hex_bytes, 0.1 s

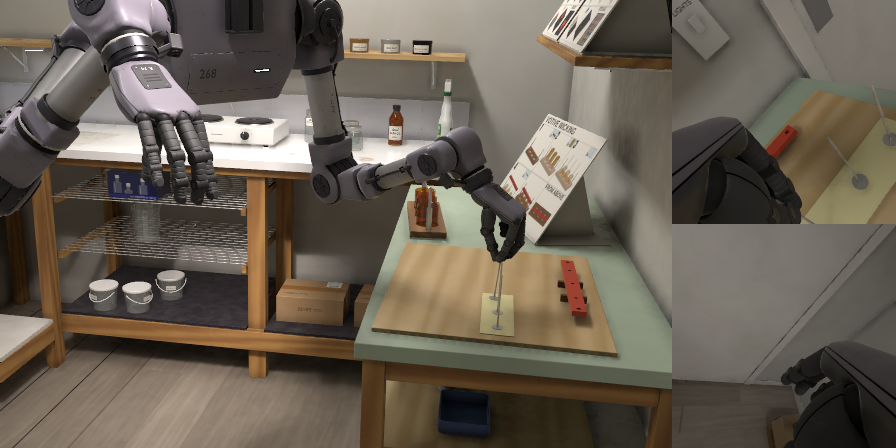R -183 208 875, 0 100 0, 69 0 -72, 96, tips 15 -12 123, 26 105 124, 5 106 125, -16 106 122, -40 102 103. L 326 469 1410, 0 100 0, -87 0 49, 0, tips 15 -41 124, 21 -48 125, 5 -50 125, -11 -41 64, -27 -38 58. Base. Camera 571, 1 28 96, 100 -2 0

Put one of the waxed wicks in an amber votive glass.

800800800800800800000800800800800800800800800800800800800800800800800800800800800800FFF800800800800800800800800800800800800800800800800800800
